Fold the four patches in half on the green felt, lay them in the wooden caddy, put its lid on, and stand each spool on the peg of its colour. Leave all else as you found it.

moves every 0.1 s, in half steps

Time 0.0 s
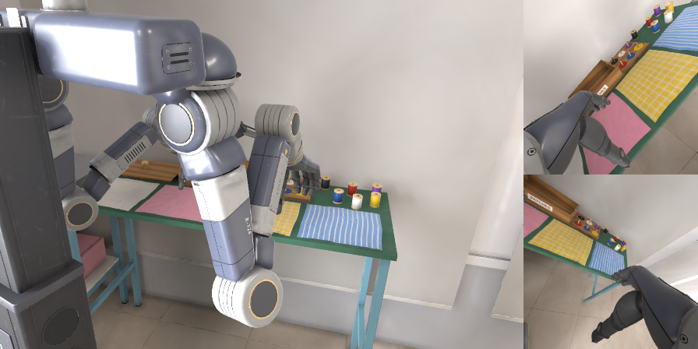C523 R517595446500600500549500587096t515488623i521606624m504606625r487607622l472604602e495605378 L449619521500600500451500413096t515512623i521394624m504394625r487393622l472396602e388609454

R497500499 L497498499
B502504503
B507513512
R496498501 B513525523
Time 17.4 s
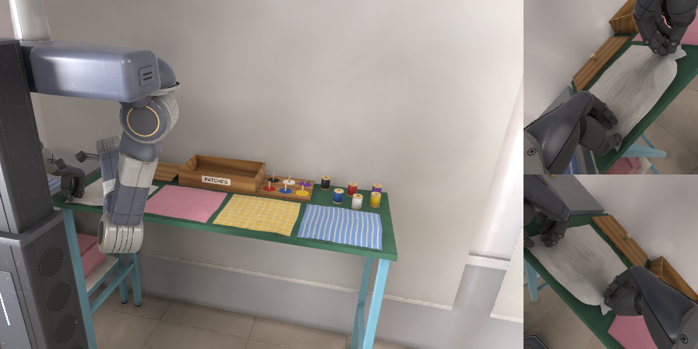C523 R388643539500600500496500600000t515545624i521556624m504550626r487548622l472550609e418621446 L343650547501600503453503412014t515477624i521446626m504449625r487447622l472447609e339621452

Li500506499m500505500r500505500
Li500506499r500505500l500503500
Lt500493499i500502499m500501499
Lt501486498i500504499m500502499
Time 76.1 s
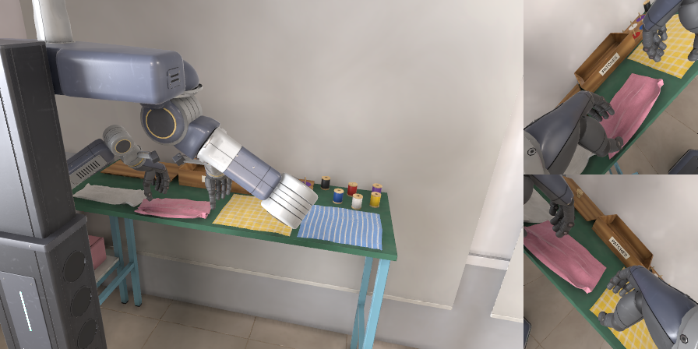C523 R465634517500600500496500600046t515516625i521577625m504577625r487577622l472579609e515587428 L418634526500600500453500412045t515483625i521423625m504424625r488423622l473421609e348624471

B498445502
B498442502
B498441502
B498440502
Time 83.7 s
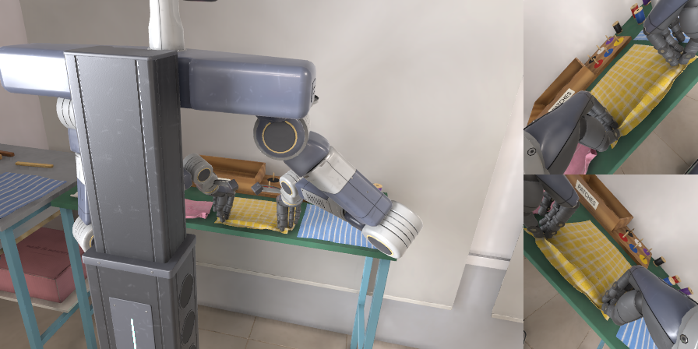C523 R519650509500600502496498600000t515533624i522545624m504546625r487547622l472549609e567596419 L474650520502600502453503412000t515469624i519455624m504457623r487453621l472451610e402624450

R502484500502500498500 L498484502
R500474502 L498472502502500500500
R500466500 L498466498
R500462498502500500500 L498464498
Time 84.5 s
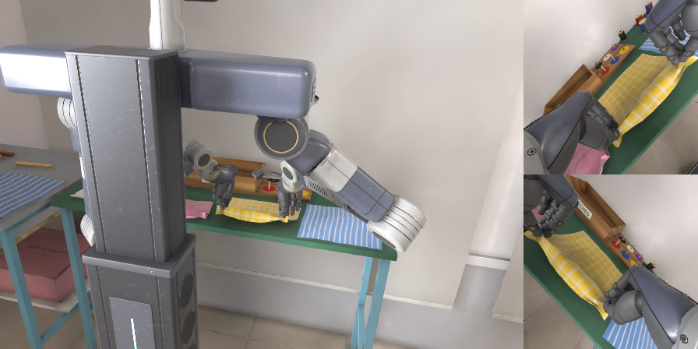C523 R519638510500600503496497600000t515537623i521544623m504546625r487547622l472549609e569593421 L474639521501600503453503412000t515468624i519455624m504457623r487453621l472451610e405625455

L498494500502500502500
R498500498t502513496
L498500498
hold
Rt502513495
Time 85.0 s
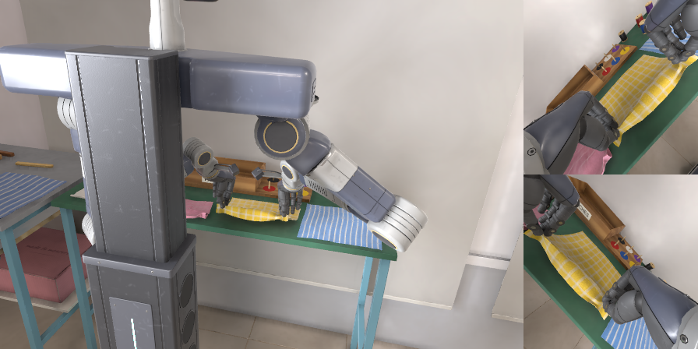C523 R519638510501600504496496600000t515537623i521544624m504546625r487547622l472549609e569593420 L474638521501600504453504412000t515468624i519455624m504457623r487453621l472451610e405625455

R498496498 L498498498
R498474498t502513495 L498476498502500498500
R500450498504500500500 L498450498504500498500
R500440498506500500500 L498438498504500500500
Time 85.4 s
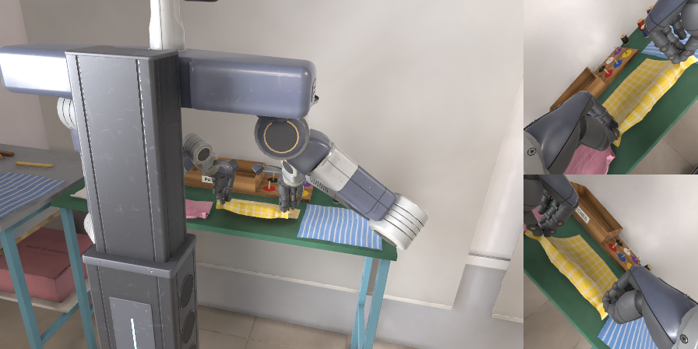C523 R519633510501600505496495600000t515537623i521544624m504546625r487547622l472549609e570592421 L474633521501600505453505412000t515468624i519454624m504457623r487453621l472451610e406624457

R500438498506500498500 L498438500506500500500
R498440500504500498500 L498442500506500498500
R498444500504500498500 L496444498504500498500
R498446500506500500500e513482517 L496444498506500500500
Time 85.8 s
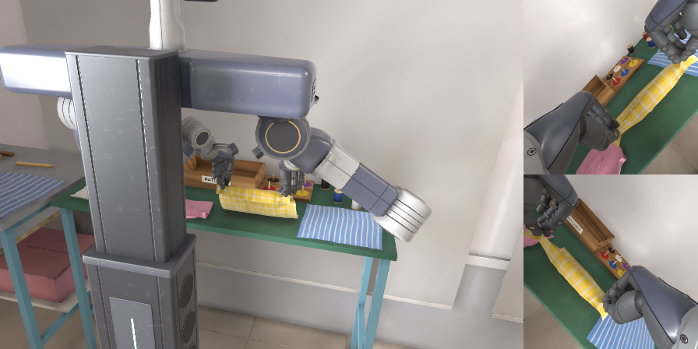C523 R520620510502600509496491600000t515537623i521544624m504546625r487547622l472549609e572589424 L474620521503600509453509412000t515468624i519454624m504457623r487453621l472451610e410624465

R498446498508500499500 L498446500506500500500
R498444498508500497500 L498446500508500499500t502483494
R500444500508500497500 L498444500508500497500
R500450500508500497500 L498448500508500497500
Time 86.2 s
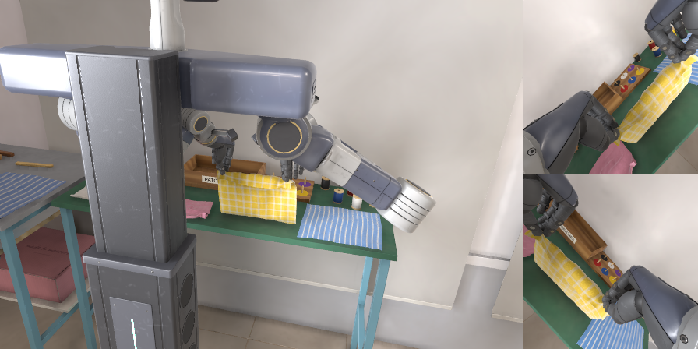C523 R520607511503599515496486599000t515537623i521544624m504547625r487547622l472549609e575586428 L474608522504599514453514413000t515468624i519454624m504457623r487453621l472451610e416622473

R498454500510500497500 L498454500510500497500
R498464502508500497500 L498464500508500499500
R498474502 L498474502504500500500
R498482504502500500500 L498482504
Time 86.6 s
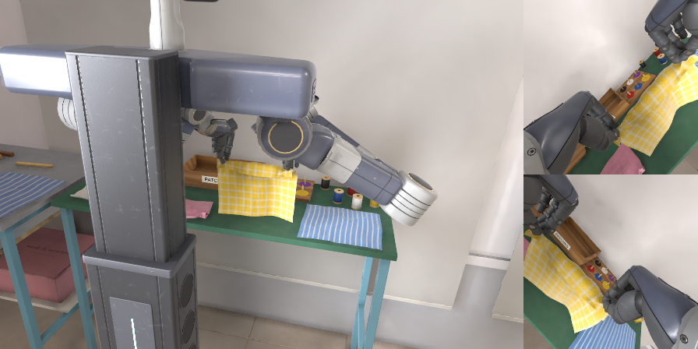C523 R520599511505598519496481598000t515537623i522545624m504547625r487547622l472549609e577583431 L474599523505598520454520414000t515468624i519454624m504457623r487453621l472451610e420620478

R500488506 L498488506
R501498510 L501498512
R503508514 L501510516
R503518518498500500500e498500506 L501518518498500500500
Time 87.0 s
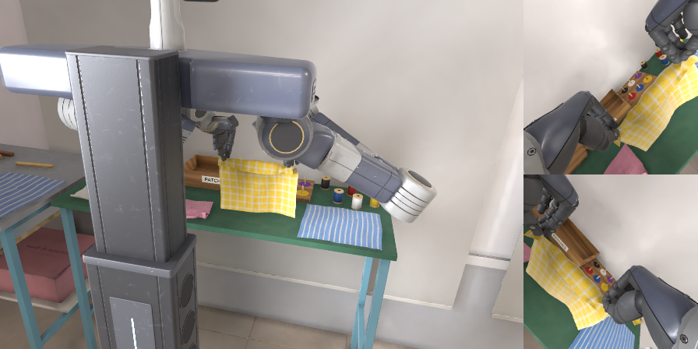C523 R520599514505598520496480598000t515537623i522545624m504547625r487547622l472549609e577583433 L474599525505598520454520414000t515468624i519454624m504457623r487453621l472451610e420619479

R504524522e496502506 L502524522
R504528526496500500500 L504530526496500500500
R504532528494500500500 L504532528494500500500
R505536532492500503500 L504536530494500502500
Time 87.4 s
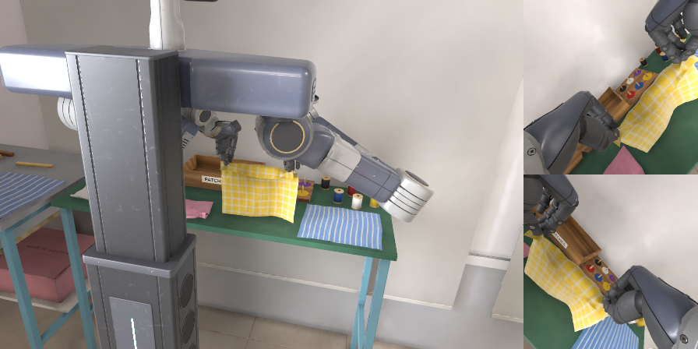C523 R522604519504598517496483598000t515537623i522545624m504547625r487547622l472549609e576584435 L476605530504598517454517413000t515468624i519454624m504457623r487453621l472451610e418620478

R507540534492500503500 L505540534494500502500
R507540534494500500500 L505540534492500501500
R507538532494500500500 L505538534492500501500
R507536532494500500500 L505536532494500500500
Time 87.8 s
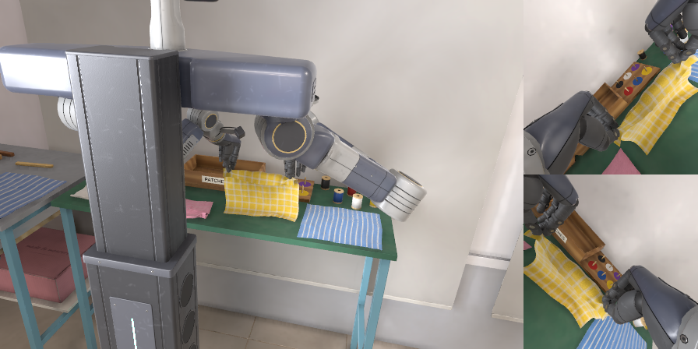C523 R523615527503599510496490599000t515537623i522545624m504547625r487547622l472549609e575586439 L477614538502599510453510412000t515468624i519454624m504457623r487453621l472451610e418620478

R507532532494500500500e498500522 L505534532496500500500
R506530530496500502500e498498522 L506532530496500500500
R506530530496502502500 L506530530494500500500
R504528528494500500500 L504528528494500500500
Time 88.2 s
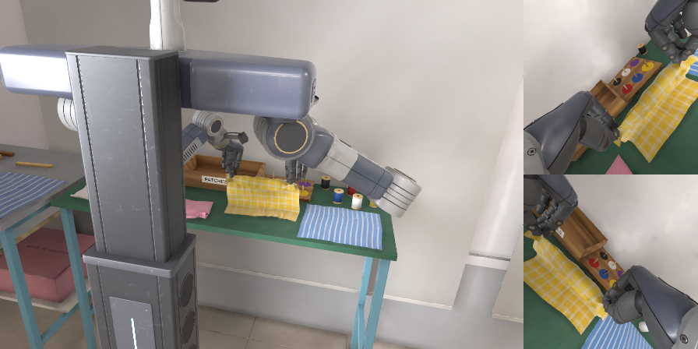C523 R525622534501600506496494600000t515537623i522545624m504547625r487547622l472549609e574587444 L479622545502600506453506412000t515468624i519454624m504457623r487453621l472451610e418620480

R504526526494500500500 L502526526496500500500
R504526522494500500500 L502526522494500502500
R503524518494500502500 L503524518492500503500
R503514510496500500500 L501514510
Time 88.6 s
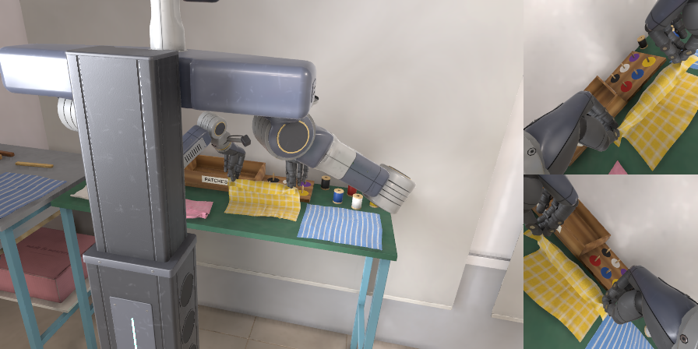C523 R526628539500600501496499600000t515538623i522545624m504547625r487547622l472549609e573587449 L480628550500600501453500412000t515468624i519454624m504457623r487453621l472451610e419618483

L498506502
hold
R498498496
hold
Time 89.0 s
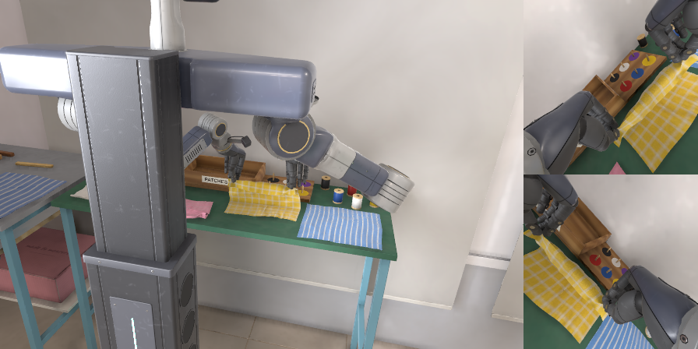C523 R526629540501600500496500600000t515538623i522545624m504547625r487547622l472549609e572587449 L480629551500600500453500412000t515468624i519454624m504457623r487453621l472451610e419618483

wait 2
L498498498
hold
R498504496 L498502494
R499510492 L497506486
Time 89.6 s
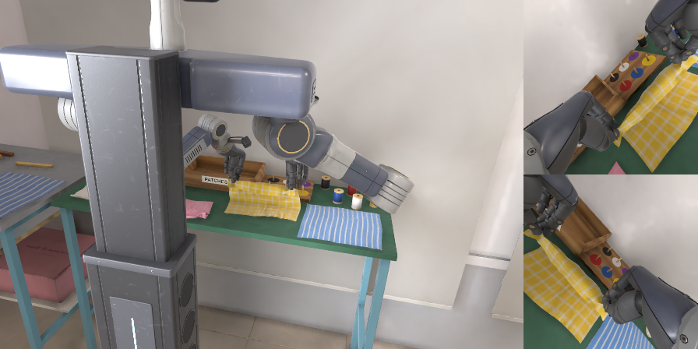C523 R526630539500600500496500600000t515538623i522545624m504547625r487547622l472549609e572588449 L480630550500600500453500412000t515468624i519454624m504457623r487453621l472451610e419619482

R499514490 L497512482
R497518488 L496514480
R497522486 L494520478
R497524486 L494524478
